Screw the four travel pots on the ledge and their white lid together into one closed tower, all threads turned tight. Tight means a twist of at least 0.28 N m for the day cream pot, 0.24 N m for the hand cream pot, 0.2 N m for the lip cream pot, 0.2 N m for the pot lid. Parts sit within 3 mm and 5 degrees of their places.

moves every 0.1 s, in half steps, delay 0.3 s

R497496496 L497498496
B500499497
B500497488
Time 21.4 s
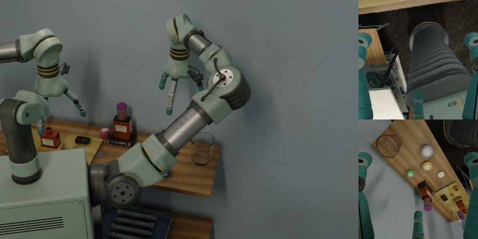C537 R508711560500600500402500481142t500418647i571541647m429541647e539661497 L414716537500600500598500519142t500582647i571459647m429459647e347667518

B501494476
B502492465
B502489454
B501487444
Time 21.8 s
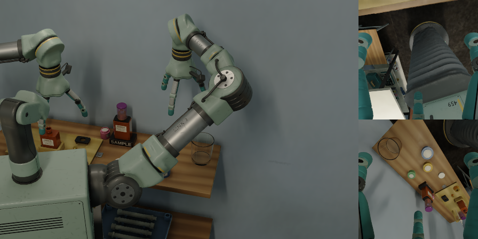C537 R510711558500600500401500483142t500418647i571541647m429541647e540661495 L416716537500600500599500517142t500582647i571459647m429459647e349667519

R502498496 B501485437
B502483431
B502482426
B502481423
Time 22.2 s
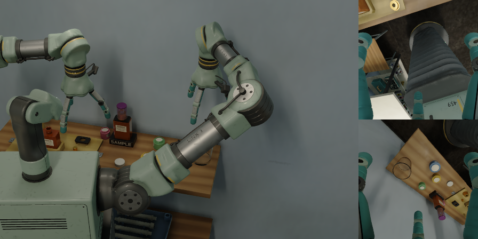C537 R532712545500600500400500498142t500418647i571541647m429541647e550661480 L436716539500600500600500502142t500582647i571459647m429459647e364667529

B502481423
B502482424
B502483426
B502483431
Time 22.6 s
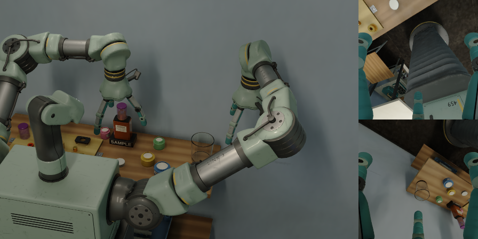C537 R560712519500600500402500520142t500418647i571541647m429541647e563661453 L465716534500600500598500480142t500582647i571459647m429459647e392667541

B502485439
B501487447
L496498500 B501489456
B501492466
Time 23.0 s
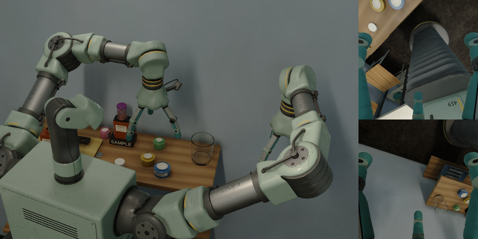C537 R581711489500600500409500541142t500418647i571541647m429541647e570661423 L492716524500600500591500459142t500582647i571459647m429459647e422667547

B501495478
B500498490
hold
hold
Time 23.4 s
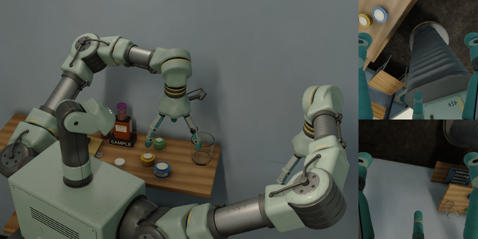C537 R590712470500600500414499552142t500418647i571541647m429541647e570661404 L506716516500600500586501448142t500582647i571459647m429459647e441667548

hold
hold
hold
R497504487502500505500t500507500i494497500m506497500 L496498504t500493500i494503500m506503500
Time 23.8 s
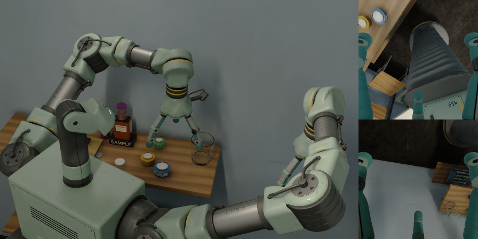C537 R590711469500600500415500552142t500418647i571541647m429541647e570661402 L506716516500600500585500448142t500582647i571459647m429459647e444667547

R494510477502502510500t500512500i490494500m510494500 L491500513500502500500t500488500i489506500m511506500
R489524454505502522500t500511500i490494500m510494500 L488502523t500489500i490506500m510506500
R486540435507504535500t500509499i491495499m509495499 L488508528500504500500t500491500i491506500m509506500
R477560411513504551500t500506500i491495500m509495500 L489514535500504500500t500494500i491506500m509506500
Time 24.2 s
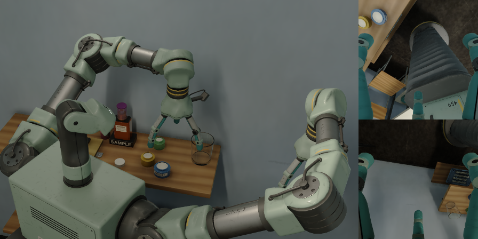C537 R590712468498600500415498552139t500423647i567539647m433539647e570661401 L506716516500600500585500448139t500578647i567461647m433461647e444667547

R471570401517504560500t500505500i491495500m510494500 L490518538500504500500t500495500i490505500m510506500
R472558421517502551500t500505500i490494500m510494500 L489516530500504500500t500495500i490505500m510505500
R478536454512500535500t500507500i490494500m510494500 L491510518t500493500i490505500m510505500
R482518478506500519500t500508500i491495500m504498500 L492506512t500492500i496502500m504502500
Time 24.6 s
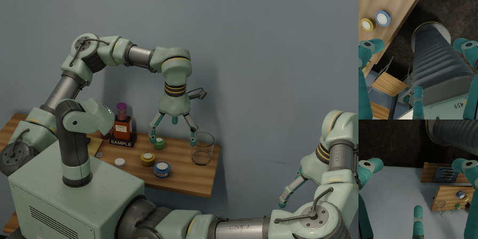C537 R587720457477597506419477554112t500435647i554532647m446532647e573671391 L505718521500600500584500446111t500565647i554469647m446469647e442668549

R484510488503500513500t500508500i496498500m504498500e506534492 L492504512t500492500i496502500m504502500
R486508488504500511500t500508500i497498500m504498500e504532491 L493504510t500492500i497502500
R488508488504498511500t500499500i499499500m501499500e505532494 L496502504t500501500i496503500m504503500
R490510484504498511500t500502500i491495499m508495499 L496502503t500495499i487508498m513508498
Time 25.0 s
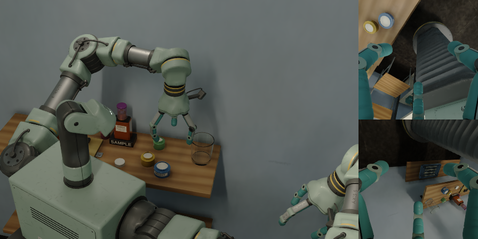C537 R584726449457589513426457552090t500443647i543525647m455526647e576688381 L504720525499600500583500445092t500557647i545473647m455474647e439670551

R490510484504500511500t500503500i499500500m501499500 L496502503t500497500i500500499m500501500
R487510485504500511500e505546494 L496504504501502498500t500496500i503498500m497498500
R487508485504500511500i501500500m501500500e506548496 L495504506
R487510485505500512500t500503500i502501500m499501500e502544492 L495504506
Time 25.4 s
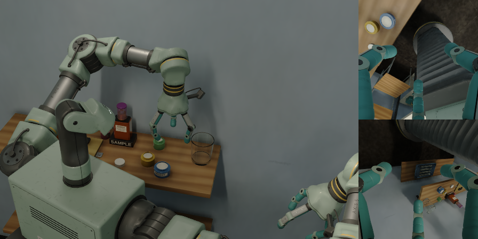C537 R582728447451586515429451550079t500447647i538522646m460523646e576694379 L504721526499600500583500445075t500551647i537479646m463479646e439670552

R487510485505502512500t500502500e502538492 L495502506
R487510487505500512500e500530491 L495502506
R485510486504498511500e497512492 L495502506
R485512486504498511500 L495504506
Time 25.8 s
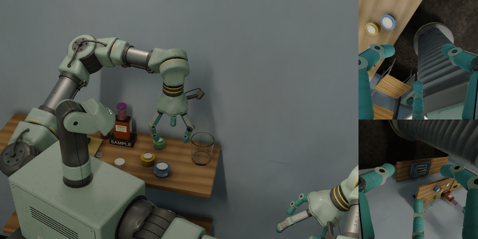C537 R581730445446582517432445549079t500451647i540523647m460523647e577703378 L503722527500600500583500444082t500549647i542476647m458476647e438671553

R485512486504498511500 L495504506
R474520480511498523500 L491512513500502500500
R461534474519498538500 L491520522
R452546467528498552500 L489530530500504500500
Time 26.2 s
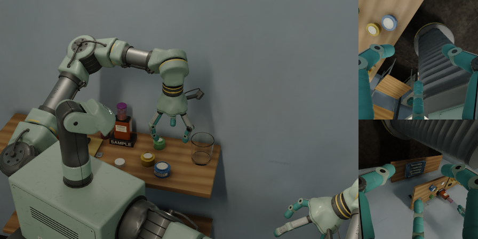C537 R579732443440578519436439547080t500452647i541524647m459524647e576705376 L503723528500600500583500444082t500549647i542475647m458476647e437672553

R441552471536498563500 L488538537
R430556479544498573500 L485546544500504500500
R424556496548498582500 L485552548500504500500
R423552511551498586500 L485558548500504500500
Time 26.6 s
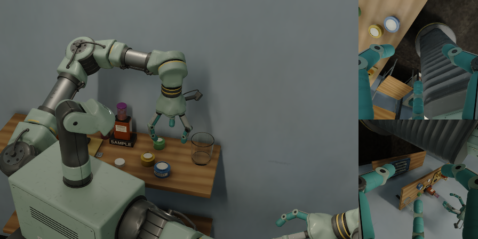C537 R573738439424559525451421538080t500452647i541524647m459524647e572699371 L502727532500600500582500443082t500549647i542475647m458475647e436674555

R425544530552498584500 L487560545500504500500
R427538544553498582500 L488560543500506500500
R428534560551498581500 L487560540
R430530574548498582500 L486562538500506500500
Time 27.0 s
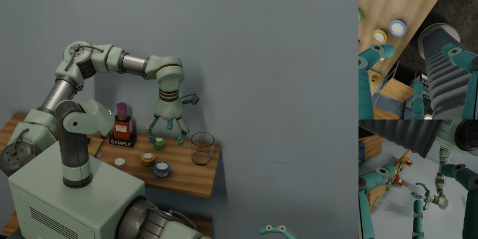C537 R560746439406509534495401512080t500452647i541524647m459524647e573704371 L500736540500600500581500441082t500549647i542475647m458475647e432680559

R430526590545498580500 L487564536
R430522604540498580500 L488566534501504498500
R430520619537498579500e474678628 L488566532501504498500
R427516629532498579500e455674645 L490568529501506498500
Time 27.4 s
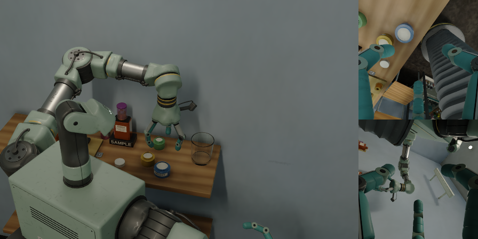C537 R549750449415454527543411484080t500452647i541524647m459524647e579725383 L499747547500600500579500438082t500549647i542475647m458475647e430686562

R423512641527496576500 L489568526
R417510649522494573500 L491566522500504500500
R414504650515492568500 L492562516500504500500
R412500646512490562500 L494556513500506500500
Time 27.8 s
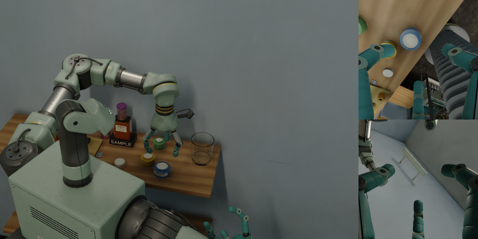C537 R538753469446416512578446468080t500452647i541524647m459524647e576756403 L497759553500600500577500436082t500549647i542475647m458475647e428694565

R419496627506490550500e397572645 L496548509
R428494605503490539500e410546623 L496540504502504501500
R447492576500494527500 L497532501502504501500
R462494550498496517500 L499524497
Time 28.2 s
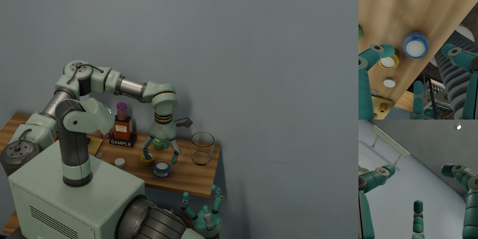C537 R525754494483401501594484469080t500452647i541524647m459524647e560779430 L496770556500600500575500434082t500549647i542475647m458475647e427701566

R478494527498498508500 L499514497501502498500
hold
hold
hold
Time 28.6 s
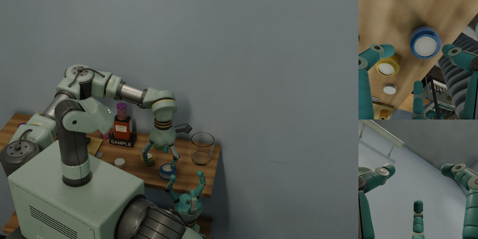C537 R517753507499400500596499473080t500452647i541524647m459524647e547786447 L496776557499600500574501432082t500549647i542475647m458475647e428705566

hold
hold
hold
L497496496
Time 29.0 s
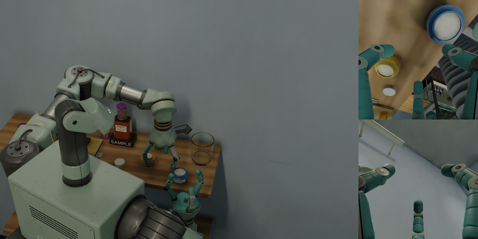C537 R516753508500400500596500473080t500452647i541524647m459524647e545786449 L496776557500600500574500432082t500549647i542475647m458475647e427705567

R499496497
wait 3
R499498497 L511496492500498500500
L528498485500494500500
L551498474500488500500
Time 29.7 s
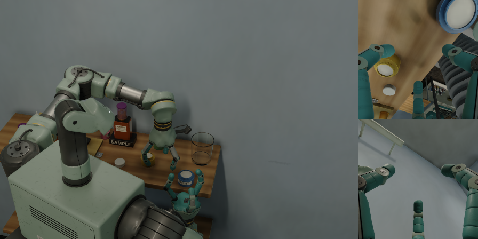C537 R516753508500400501596499473080t500452647i541524647m459524647e546786449 L496776557500600500574500432082t500549647i542475647m458475647e427705567

L568500467500484500500
L577500462500482500500
L578502460500482500500
L566500466500484500500e569516469
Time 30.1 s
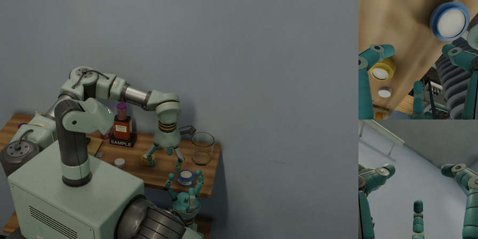C537 R516753508500400501596499473080t500452647i541524647m459524647e546786449 L501776554500600500576500436082t500549647i542475647m458475647e431706566

L551500474500488500500e555514474
L529498486e530510484
L513498493e515506492
hold
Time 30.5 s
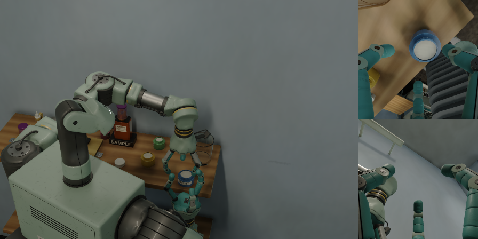C537 R516753507500400500596500473080t500452647i541524647m459524647e546786448 L514777548500600500583500444082t500549647i542475647m458475647e444707561

R496496498
hold
hold
L498514499t500495500i496503500m504503500
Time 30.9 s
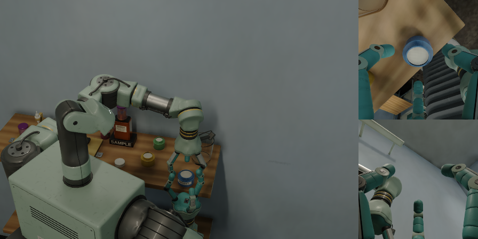C537 R516753508500400500596499473080t500452647i541524647m459524647e546786449 L517777547500600500584500445082t500549647i542475647m458475647e448708559

L498530499
L498540499t500495500i496503500m504502500
L498540499t500495500i496502500m504502500
L497532496t500495500i496502500m504502500
L497522496t500495500i496502500m504502500
